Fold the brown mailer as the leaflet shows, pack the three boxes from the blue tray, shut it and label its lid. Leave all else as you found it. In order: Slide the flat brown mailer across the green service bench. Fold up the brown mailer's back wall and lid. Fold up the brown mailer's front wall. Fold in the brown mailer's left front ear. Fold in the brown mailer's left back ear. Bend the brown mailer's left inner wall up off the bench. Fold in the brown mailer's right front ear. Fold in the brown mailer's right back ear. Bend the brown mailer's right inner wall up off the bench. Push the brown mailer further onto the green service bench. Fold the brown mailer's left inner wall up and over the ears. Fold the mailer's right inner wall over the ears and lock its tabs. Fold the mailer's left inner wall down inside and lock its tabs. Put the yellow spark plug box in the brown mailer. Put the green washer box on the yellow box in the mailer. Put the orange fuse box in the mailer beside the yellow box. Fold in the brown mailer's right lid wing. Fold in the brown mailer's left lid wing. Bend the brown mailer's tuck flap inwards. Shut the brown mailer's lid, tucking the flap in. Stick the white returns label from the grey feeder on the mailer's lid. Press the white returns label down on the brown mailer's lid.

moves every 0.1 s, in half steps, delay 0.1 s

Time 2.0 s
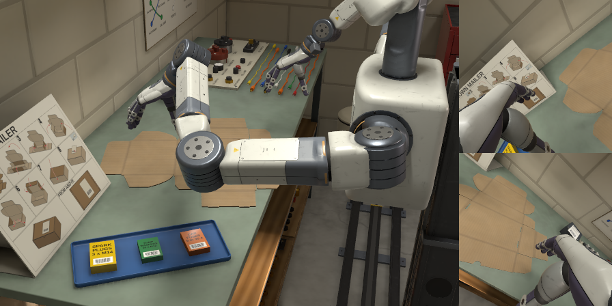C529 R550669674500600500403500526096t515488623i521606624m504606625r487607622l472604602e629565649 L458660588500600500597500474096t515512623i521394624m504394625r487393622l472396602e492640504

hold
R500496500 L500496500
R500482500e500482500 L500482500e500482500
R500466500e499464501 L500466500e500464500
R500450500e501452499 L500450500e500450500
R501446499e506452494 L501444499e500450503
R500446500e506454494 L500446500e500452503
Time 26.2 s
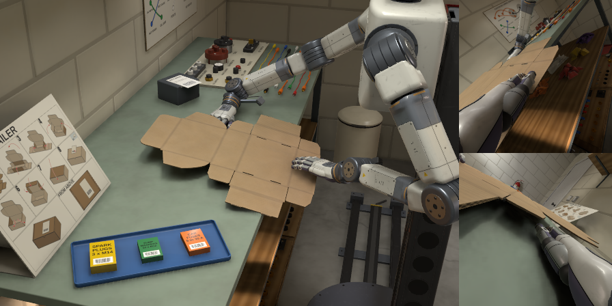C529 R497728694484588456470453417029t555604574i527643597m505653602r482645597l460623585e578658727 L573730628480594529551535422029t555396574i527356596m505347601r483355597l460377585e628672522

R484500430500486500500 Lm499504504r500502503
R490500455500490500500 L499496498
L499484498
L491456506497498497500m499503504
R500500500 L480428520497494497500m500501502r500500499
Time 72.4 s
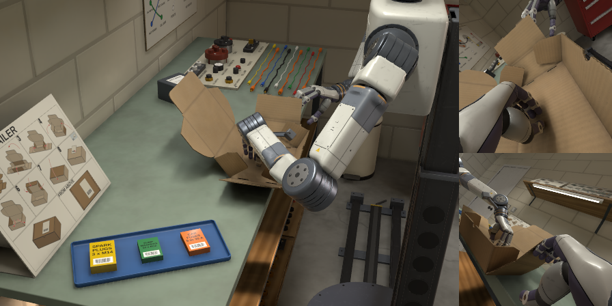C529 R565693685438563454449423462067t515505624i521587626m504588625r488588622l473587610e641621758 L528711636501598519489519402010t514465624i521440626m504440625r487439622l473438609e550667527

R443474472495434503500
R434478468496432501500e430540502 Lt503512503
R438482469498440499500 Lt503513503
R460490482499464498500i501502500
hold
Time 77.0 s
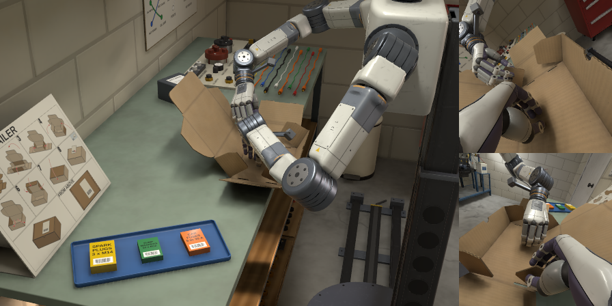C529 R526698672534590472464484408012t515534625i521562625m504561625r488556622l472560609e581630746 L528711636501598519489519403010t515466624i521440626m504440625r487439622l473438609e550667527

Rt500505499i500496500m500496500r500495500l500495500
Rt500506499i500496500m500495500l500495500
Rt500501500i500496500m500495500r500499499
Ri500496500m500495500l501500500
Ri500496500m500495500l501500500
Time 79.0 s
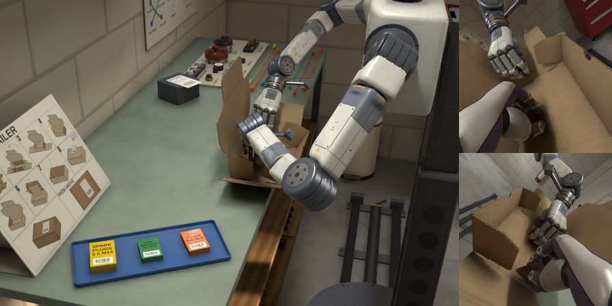C529 R534704669479597486475480405000t517541624i524553625m505552625r488552621l473554609e596626754 L528711636501598519489519403010t515465624i521440626m504440625r487439622l473438609e549667527

R500502500
Ri495482491l501499500
L503520497t502514503
L505512497
R500502500500500500500 L500502494
R502504499502500506500 L489496482499496498500
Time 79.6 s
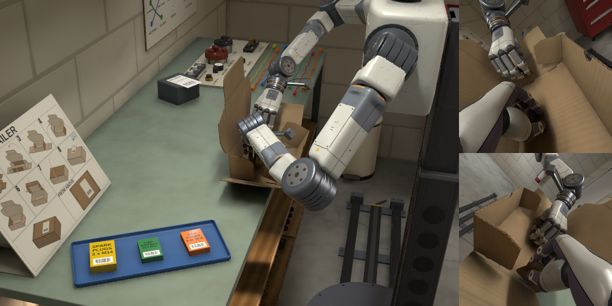C529 R534704669479597485475480405000t517541624i524553625m505552625r488552621l473553609e596626754 L528711636502598519489519402012t515467625i521440626m504440625r487439622l473438609e549667527

R502506499503500510500e498492501 L475494476499494498500
R492506502 L471496483502494499500t500507500
R477504506i496481491l502499499 L465498499t499502500
R454504512 L453500510t498493499
R436504517 L437500519t498490498e467494531
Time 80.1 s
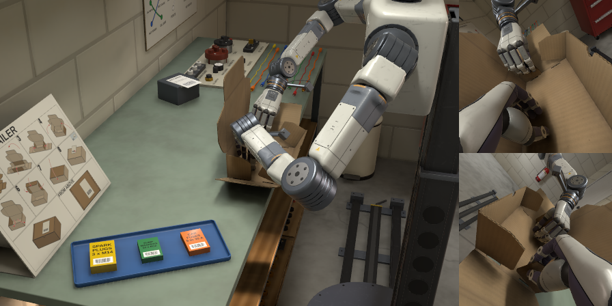C529 R531705670475596487476481405000t516541624i521554625m505552625r488551621l475553608e594625754 L520710634502598519492519402021t516477627i521440626m504440625r487439622l473438609e548665527

R423502520t502528486l498502501 L423500522t499490498
R419502521 L419500521
R421502521 L421500521
R430502518 L430500518
R448502514l500499500 L448500514
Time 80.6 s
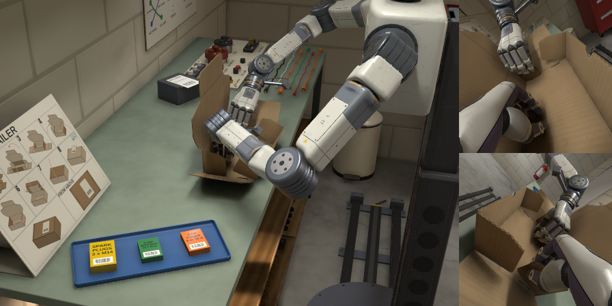C529 R512705675476596486476481405000t516542624i520554625m505552625r488550620l473554609e587631749 L502710639502598519492519402012t516467625i521440626m504440625r487439622l473438609e539664538

R467502509 L470496510
R485500504501500502500 L498480515
R494500502 L518456514504500501500
L521424492516500500500
L513404462526500497500
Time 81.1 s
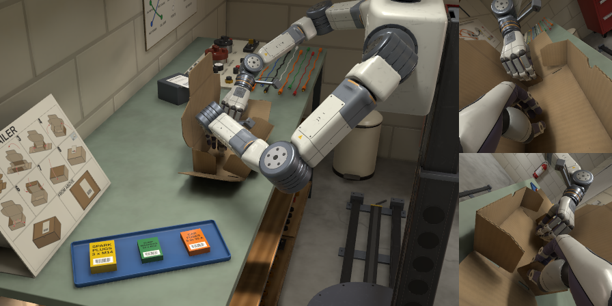C529 R507705676475596487476480405000t516542624i520554625m505552625r488550620l473553609e585632748 L501702641502597524492524403011t516467625i521440626m504440625r487439622l473438609e538663538

L504400435532496496500
L499412416532492496500
L493436394525486493500
Rt501528486r500499500l500499500 L489458381519482493500
L487468373514478492500
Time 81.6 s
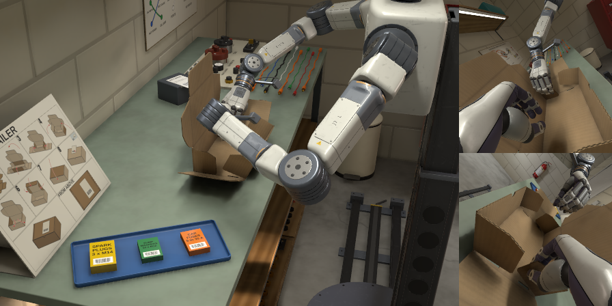C529 R507705676475596487476480405000t516542624i520554625m505552625r488550621l473553609e585632748 L500682620502589545501545411011t516467625i521440626m504440625r487439622l473438609e549657515

L487472371513478493500
L487472371513478493500
L488474385513480493500
L492484430507486494500
L497494474
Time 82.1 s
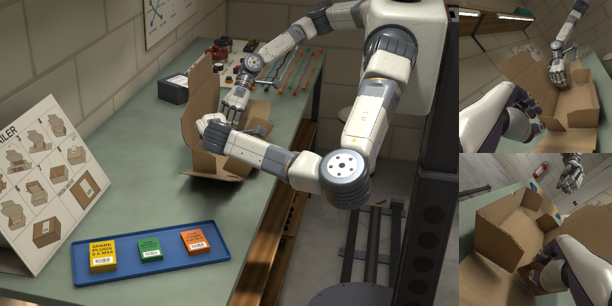C529 R508705676475596487476481405000t516542624i520554625m505552625r488550621l473552609e585632748 L497675593498584554519553417011t516467625i521440626m504440625r487439622l473438609e564645497

L498500499
Rt500528486r500497499l500499500
hold
hold
hold
L502500499e504506501
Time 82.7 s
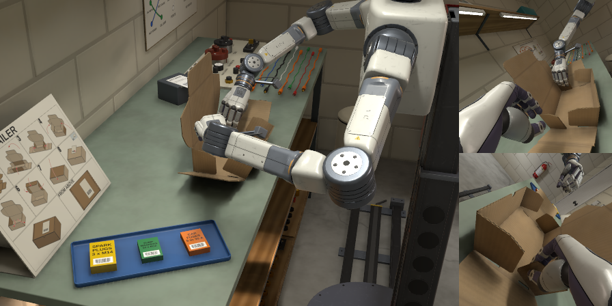C529 R507705676475596487476481405000t516542623i520554625m505552625r487550621l473552609e585632748 L497675592498584554520553417011t516467625i521440626m504440625r487439622l473438609e564645497

hold
hold
hold
L501532456506496498500t499507500i500493500m500493500r500493500l500493500
L503562410511492495500t499518500i500482500m500484500r500481500l499485501
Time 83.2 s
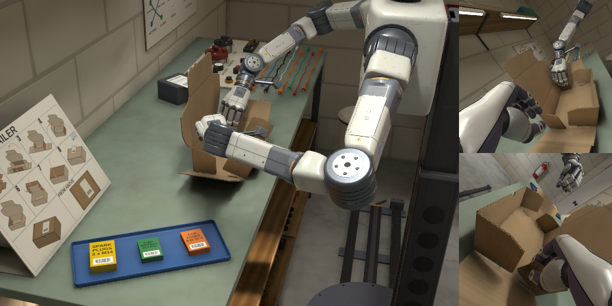C529 R507705676475596487476481405000t516542623i520554625m505552625r487550621l473552609e585632748 L497675592498584554520553418012t516467625i521440626m504440625r487439622l473438609e566645497

L504582383513490495500t500529500i500476501m500470500r500474500l499475500
L503582384511488495500t500535499i500465499m500465500r500466500l498472497e555526498
L503584400499490490500t500527499i500472499m500474501r500474500l500478494
L505582426484492486500t500516498m500484499r500484499l501486494
L508572469461496479500r500494499l501492496
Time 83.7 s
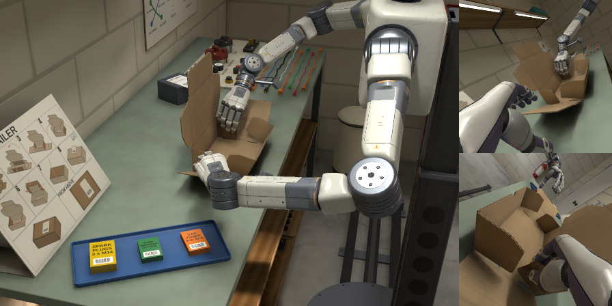C529 R507705676475596487476481405000t516541624i520554625m505552625r487549621l473552609e585631748 L498695566498581558530556423093t515508624i521398625m504400626r487399622l471403606e577648495

Rt500527487i500479490r501497499l500499500 L509558504451496478500l501497498
L505526534480496489500l500499499
L503500551521494503500l500499500
L506488561546490511500
L507484560546488511500
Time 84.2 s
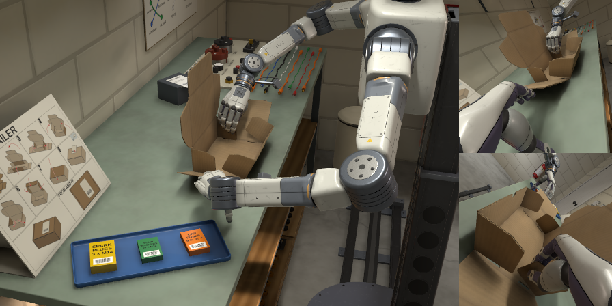C529 R507705676475596487476481405000t515541624i519554625m505552625r488549621l473551609e585631748 L500703571504586550538545419096t515510623i521396625m504395625r487396621l472397603e576650496

L513478559533486506500
L519470557518486497500e529520507
L523464556506484492500e521496492
L525464557504484491500e513486486
L525464557504482491500e506478484
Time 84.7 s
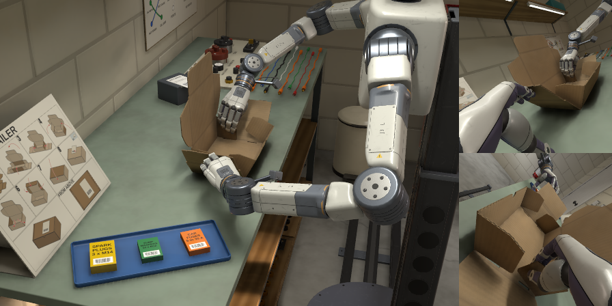C529 R507705676475596487476481405000t515541624i519554625m505552625r488549621l473551609e585632748 L504696586496575566547560435096t515510623i521396625m504395625r487396621l472397603e583655497

L527468557504482491500e500476485
L528474559503478489500e493476487
R500502500501500502500 L531482564505476486500e480474489
R504508499503500510500 L532486566505472486500
R508514498505500517500 L530486558505474488500
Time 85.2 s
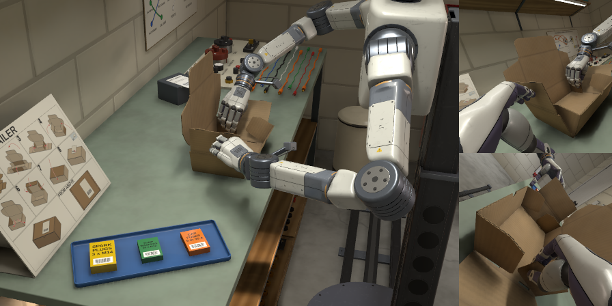C529 R507705676474596487476481405000t515541624i519554625m505551624r488549621l473551609e585632748 L511689601491573567563556447096t515510623i521396625m504395625r487396621l472397603e579647494

R508516500504500515500 L520492536502482493500
R504514499 L509498518501492498500i501499499
R502518499 L507504517501490498500
R502520499 L510508529503482495500
R502520501 L514512536502478493500i502500500
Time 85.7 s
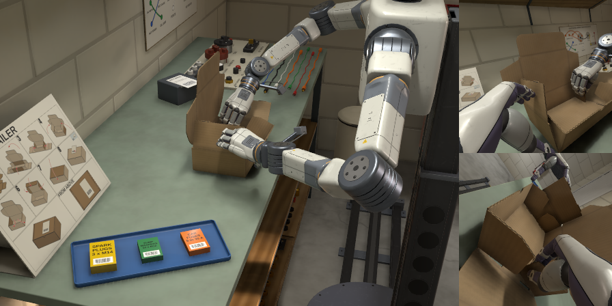C529 R508706676465593489478480404000t515541624i519554625m505551624r488549621l473551609e587632749 L515688608485572567573554459096t515510623i520396624m504395625r487396621l472397603e572645495

Rt500527487i501479489m500492496l500499500 L514514538500476492500i502499500
L511518532500474492500
L510524529502470491500i501501500e504554532
L506534521504466491500i501504501
L504538515502466491500i500507502
